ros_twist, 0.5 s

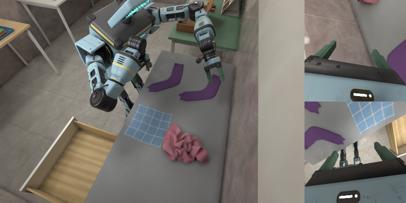R 325 -166 1106, 0 0 -100, 0 -100 0, 110. L 685 72 1076, 67 -44 -60, -50 33 -80, 110. Base. Camera 800 -641 1792, -37 43 -82, 80 61 -4

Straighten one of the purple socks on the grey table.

right_twist: {linear: {x: 0.000, y: 0.000, z: 0.000}, angular: {x: 0.00, y: 0.00, z: 0.00}}
right_gripper: {position: 0.110}
left_twist: {linear: {x: -0.092, y: 0.267, z: -0.140}, angular: {x: 0.27, y: 0.85, z: 0.64}}
left_gripper: {position: 0.110}
cmd_vel: {linear: {x: 0.000, y: 0.000}, angular: {z: 0.000}}
